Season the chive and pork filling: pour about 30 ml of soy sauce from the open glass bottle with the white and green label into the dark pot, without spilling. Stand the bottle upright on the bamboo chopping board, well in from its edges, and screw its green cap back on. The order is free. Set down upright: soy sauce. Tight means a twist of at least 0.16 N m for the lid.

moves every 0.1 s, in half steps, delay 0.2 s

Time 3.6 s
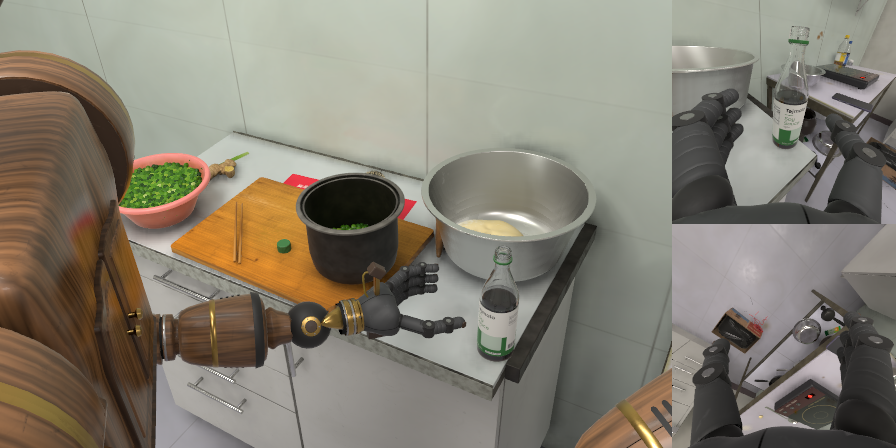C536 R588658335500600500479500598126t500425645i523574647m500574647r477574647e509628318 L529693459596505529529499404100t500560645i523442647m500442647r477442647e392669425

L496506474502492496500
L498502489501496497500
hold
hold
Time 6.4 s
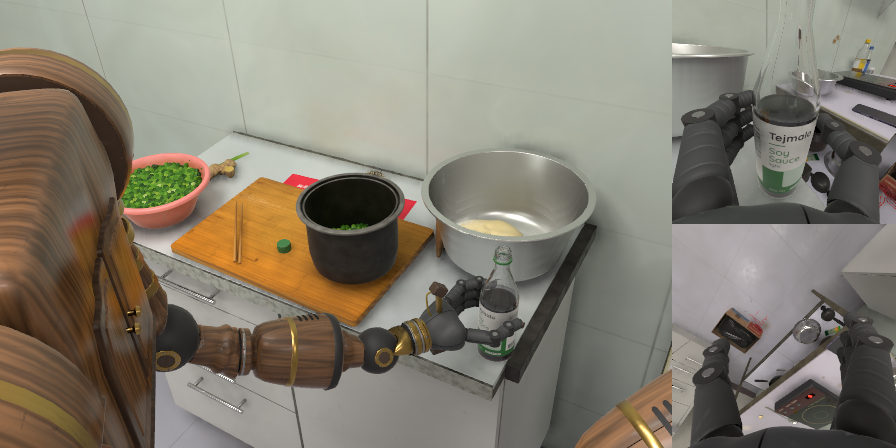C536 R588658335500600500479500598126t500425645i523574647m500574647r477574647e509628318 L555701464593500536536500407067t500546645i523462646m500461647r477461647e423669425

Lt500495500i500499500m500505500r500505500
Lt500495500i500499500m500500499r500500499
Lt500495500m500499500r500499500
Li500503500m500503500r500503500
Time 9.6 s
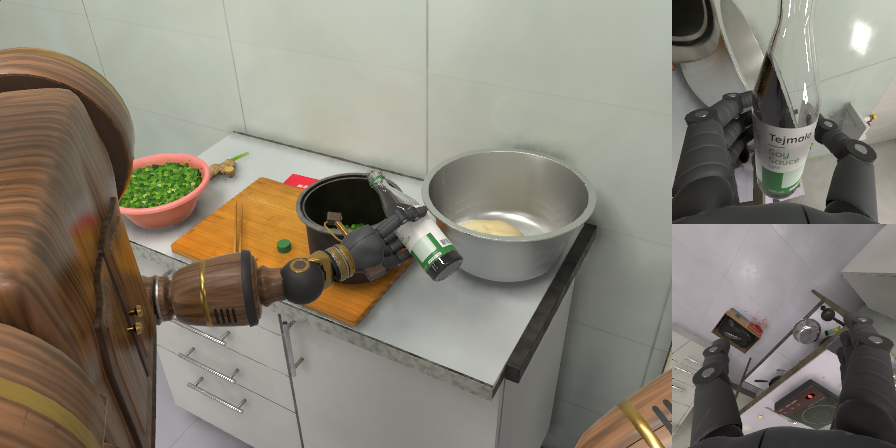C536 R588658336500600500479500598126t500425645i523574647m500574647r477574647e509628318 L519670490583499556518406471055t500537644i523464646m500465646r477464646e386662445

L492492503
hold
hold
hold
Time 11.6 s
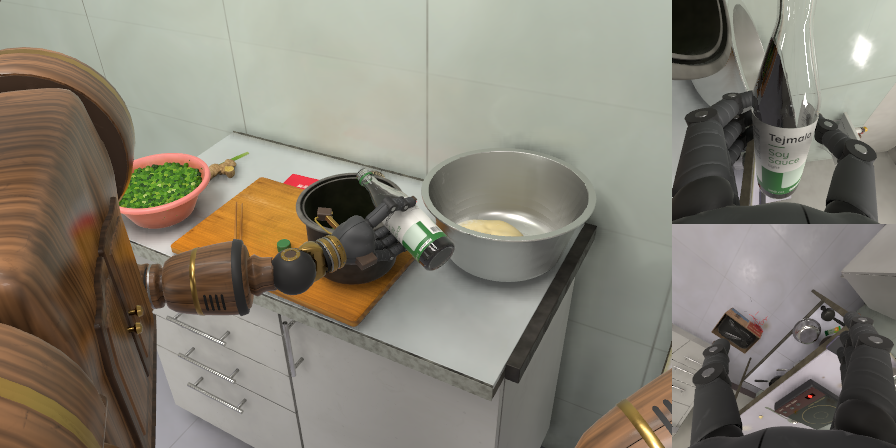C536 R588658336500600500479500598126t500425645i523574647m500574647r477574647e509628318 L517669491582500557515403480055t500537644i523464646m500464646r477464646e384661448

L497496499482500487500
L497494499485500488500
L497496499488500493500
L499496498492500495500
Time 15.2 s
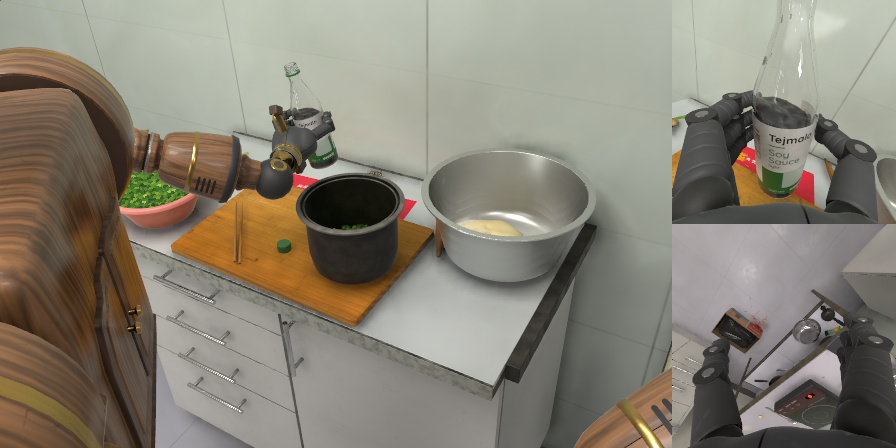C536 R588658336500600500479500598126t500425645i523574647m500574647r477574647e509628318 L469660571524499597595482476055t500537644i523464646m500464646r477464646e382621493

L433564529502486515500
L433566526501486516500
L437566524500488514500
L453566516501492509500
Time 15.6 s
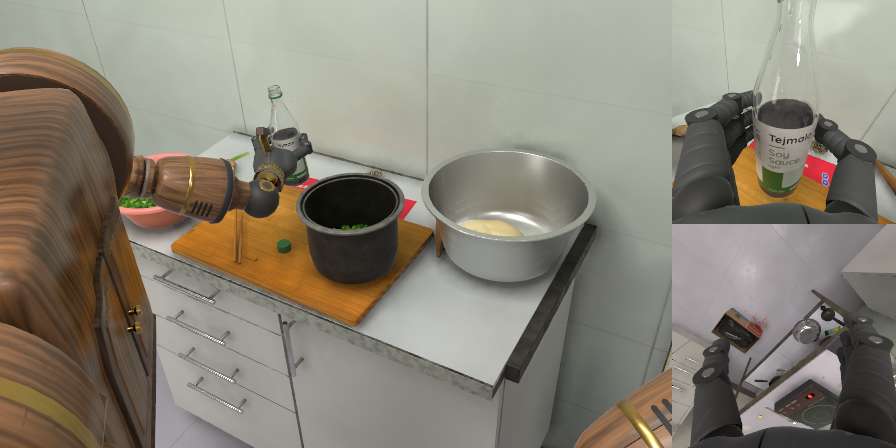C536 R588658336500600500479500598126t500425645i523574647m500574647r477574647e509628318 L454676579514500599599494486055t500537644i523464646m500465646r477464646e382631486

L474564504500496504500
L492552498499498503500
L500532496
L501512497
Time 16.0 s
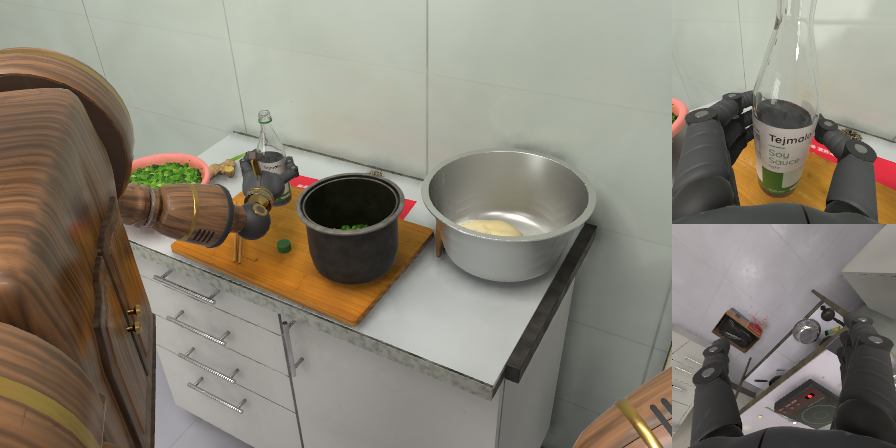C536 R588658336500600500479500598126t500425645i523574647m500574647r477574647e509628318 L447691581510500600600500490055t500538644i523464646m500465646r477464646e386642479

L499500498
hold
hold
hold
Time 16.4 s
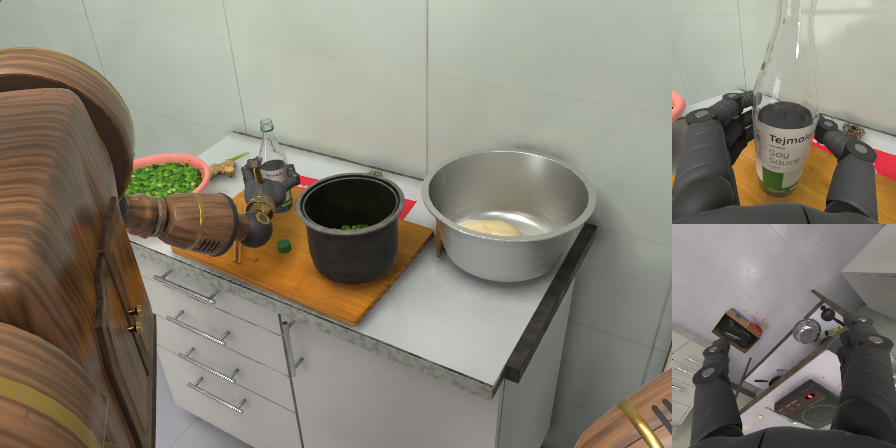C536 R588658336500600500479500598126t500425645i523574647m500574647r477574647e509628318 L448693581509500600600500491055t500538644i523465646m500465646r477464646e388643478

L501494497
L501492497
hold
hold
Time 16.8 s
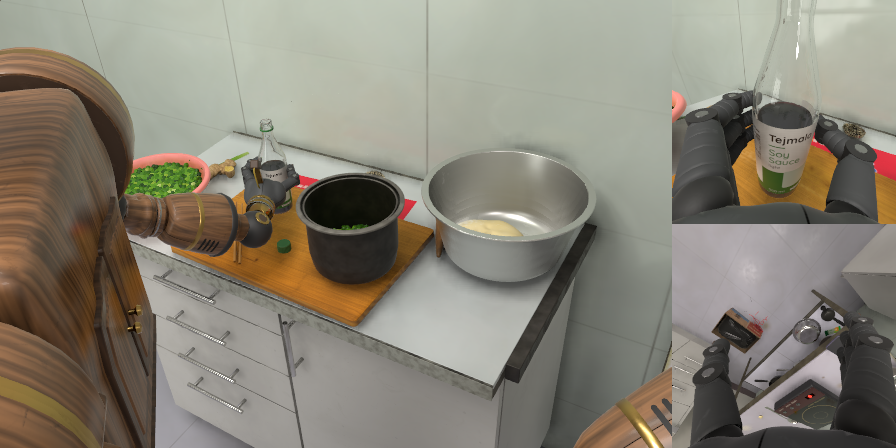C536 R588658336500600500479500598126t500425645i523574647m500574647r477574647e509628318 L448693581509500600600500491055t500538644i523465646m500465646r477464646e388643478

hold
L501498497
L501502497
L499504498
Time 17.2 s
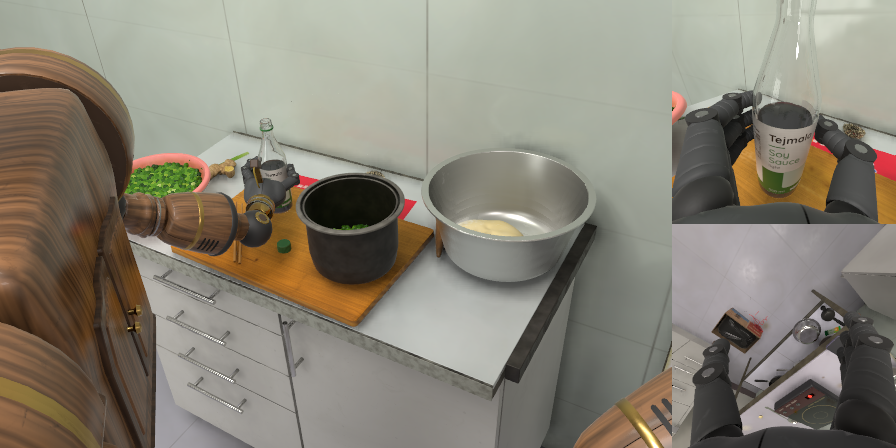C536 R588658336500600500479500598126t500425645i523574647m500574647r477574647e509628318 L448693581509500600600500491055t500538644i523465646m500465646r477464646e388643478

L499504498
L499502498
L499502498
L499504498
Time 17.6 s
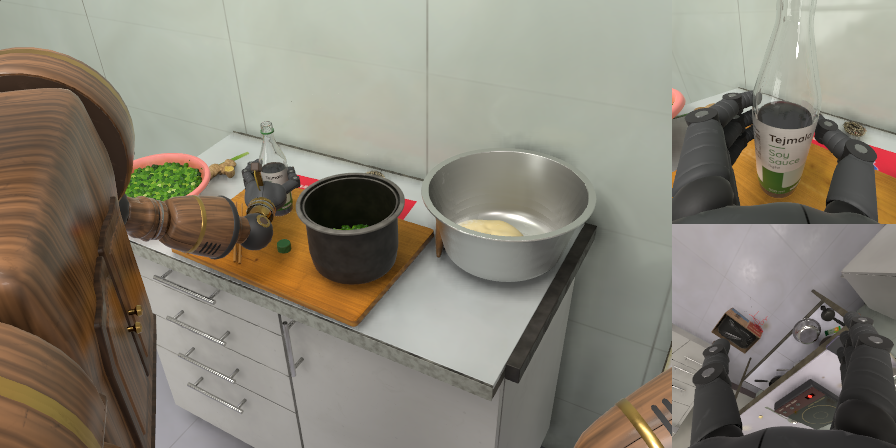C536 R588658336500600500479500598126t500425645i523574647m500574647r477574647e509628318 L448695581509500600600500491055t500538644i523465646m500465646r477465646e389645477

L499504498
L500508496
L499496498
hold
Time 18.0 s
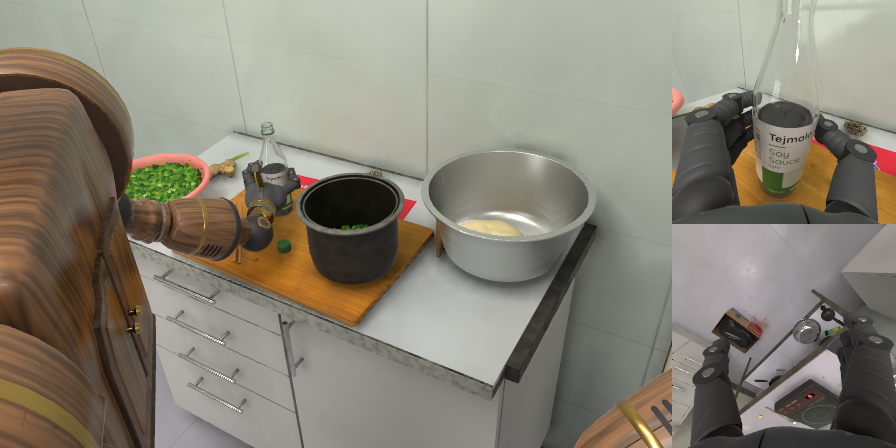C536 R588658335500600500479500598126t500425645i523574647m500574647r477574647e509628318 L448695581509499600600500491055t500538644i523464646m500465646r477464646e391645477

hold
hold
L500496496
hold
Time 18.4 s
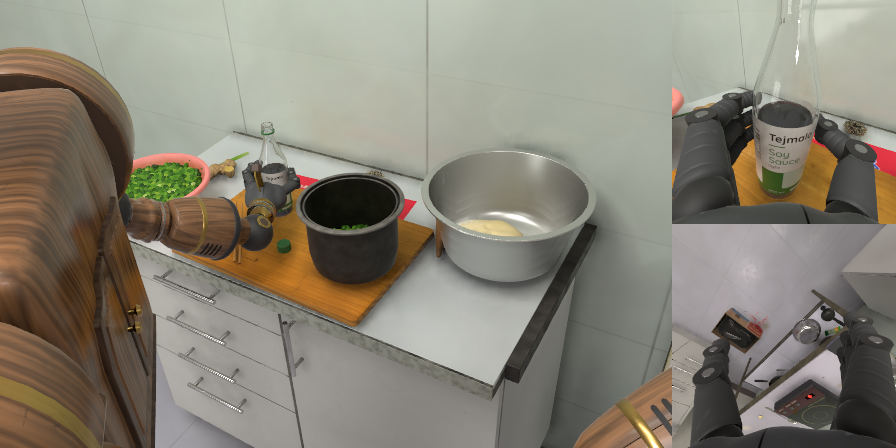C536 R588658336500600500479500598126t500425645i523574647m500574647r477574647e509628318 L448695582509500600600500491055t500538644i523465646m500465646r477465646e390645477

L499498498t500478496i500510499m500514498r500512499
Lt500491502i500497502m500503502r500498502
Lt500510505i500471502m500489503r500466500
Lt500530503i500443489m500470502r500447492
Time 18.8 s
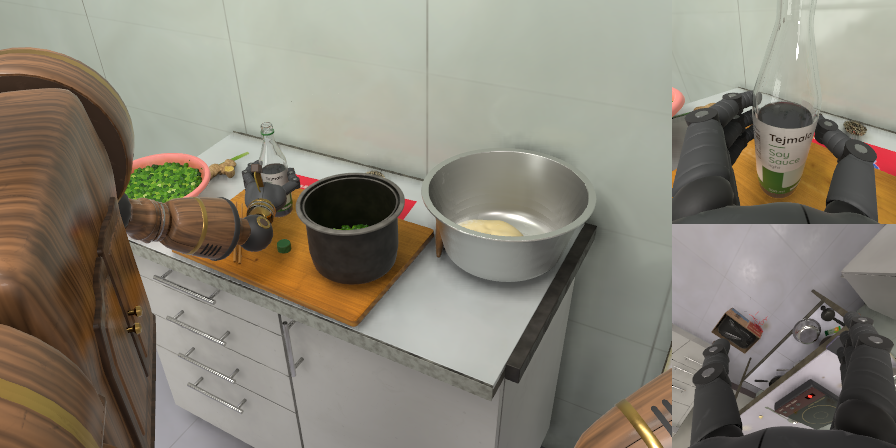C536 R588658336500600500479500598126t500425645i523574647m500574647r477574647e509628318 L448695581510500600600500490056t500538645i523463647m500464647r477463647e390645477

Lt500534499i500444482m500467498r500448485
Lt500527497i500468486r500470487
Li500487491m500487497r500487491
Lt500508498i500492494r500489492
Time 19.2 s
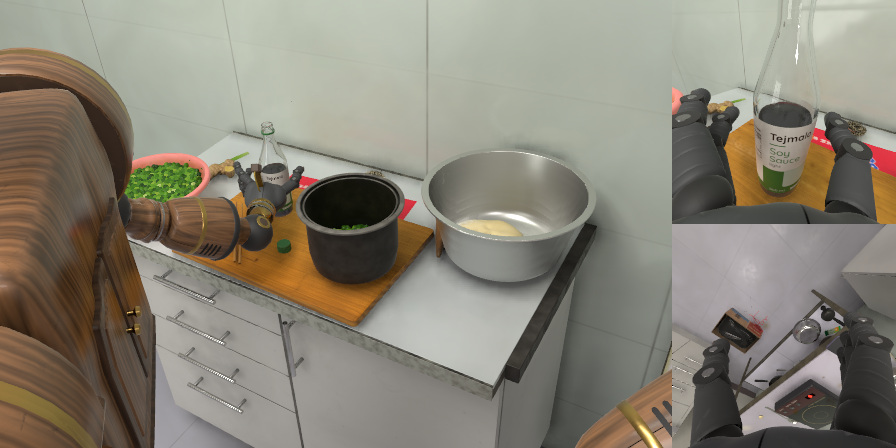C536 R588658335500600500479500598126t500425645i523574647m500574647r477574647e509628318 L448695581509500600600500491118t500567648i523406636m500432648r477408637e390645477

Lt500506498i500494495
L499498491t500501499m500502501
L498496475t500496501i500501500m500509503r500501500
L495492456t500496500i500499499m500505500r500499499
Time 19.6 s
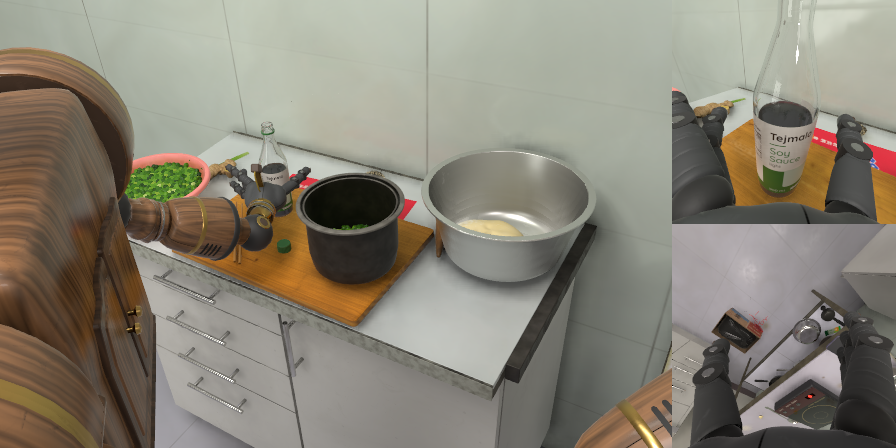C536 R588658335500600500479500598126t500425645i523574647m500574647r477574647e509628318 L448695580510500600600499490126t500575646i523399630m500426647r477398630e389645477

L492488432500498500500t500497499
L493488426495496496500m500500498
L494494442485490488500t500498499m500502499
L497502462479484485500t500492499m500503499
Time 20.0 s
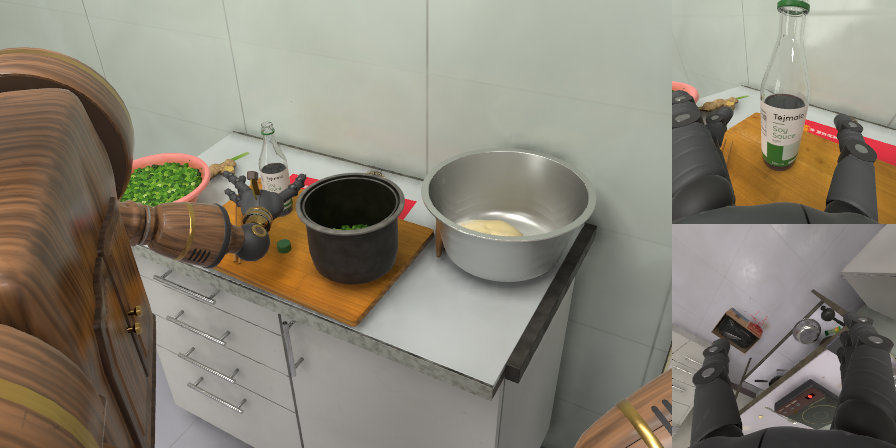C536 R588658335500600500479500598126t500425645i523574647m500574647r477574647e509628318 L446693567508502600600498492121t500570646i523400632m500432647r477397629e380643475

L497506476476482485500t500496500m500504500
L495506484475482483500t500491500m500505500
L491506487475480483500t500493500m500505500
L490506488476480485500t500492500m500510500
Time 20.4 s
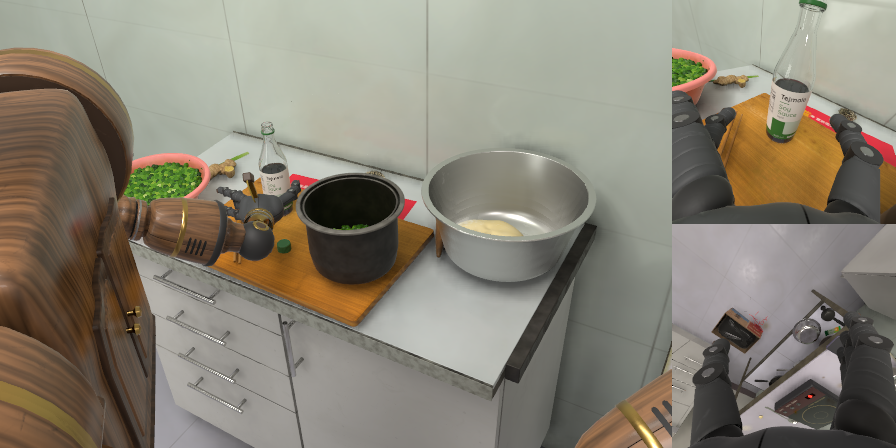C536 R588658335500600500479500598126t500425645i523574647m500574647r477574647e509628318 L445695561497519598599486506110t500564645i523400631m500437647r477397629e378639478

L488506489474482486500t500494500m500505500
L489504490473482484500t500494500m500509500
L492506491473480484500t500494499m500505500
L493506493474480486500t500493499m500505500
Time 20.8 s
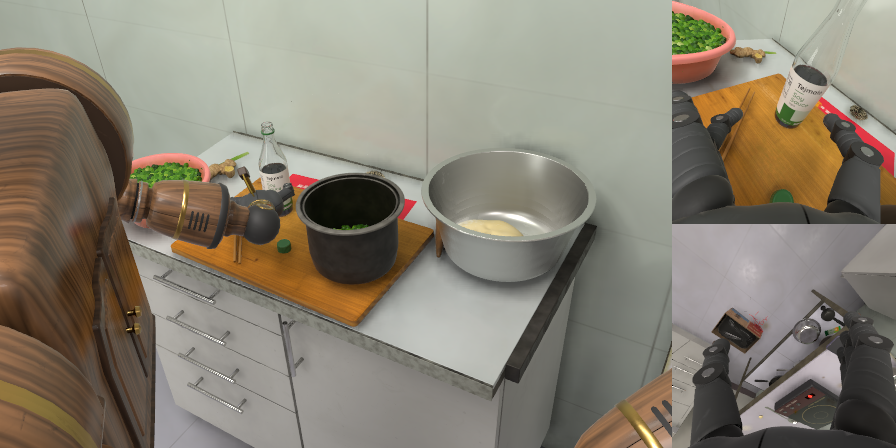C536 R588658335500600500479500598126t500425645i523574647m500574647r477574647e509628318 L442696558486539591594477524093t500556646i523400631m500445647r477397629e378633484

L493506493474480486500t500493500m500505500
L495506492474480486500t500493500m500505500
L496506490474480486500t500493500m500505500
L499504491474480486500t500493500m500510500
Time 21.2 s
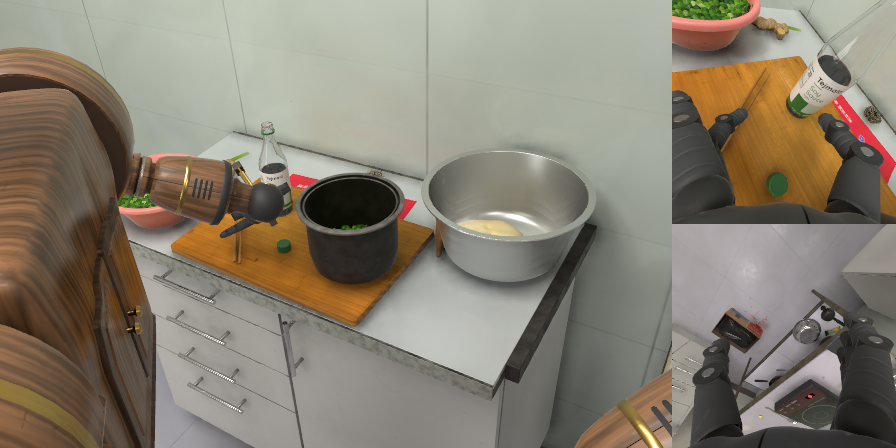C536 R588658335500600500479500598126t500425645i523574647m500574647r477574647e509628318 L441699556479558579586473543079t500549645i523400631m500452647r477397629e380625490

L500504493474480486500t500493500m500505500
L502504492474482486500t500494500m500505500
L504504491474482486500t500497500m500505500
L509504492474480486500t500496500
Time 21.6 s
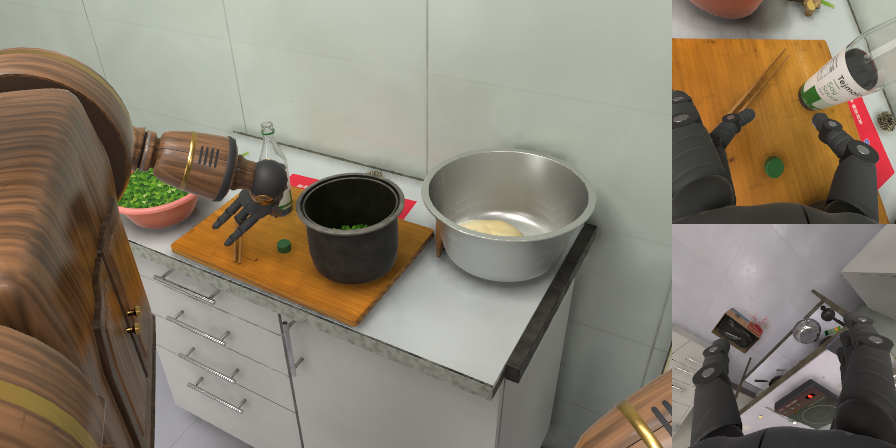C536 R588658335500600500479500598126t500425645i523574647m500574647r477574647e509628318 L441700553476574563575474560065t500541645i523400631m500458647r477397629e382616496

L512504492473482484500t500499500m500501500
L511504491473482484500t500493499i500499499m500509499r500503502
L511502491473482484500t500498500i500498498m500503500r500500501
L515502490473484484500t500493499i500500499m500510499r500503502
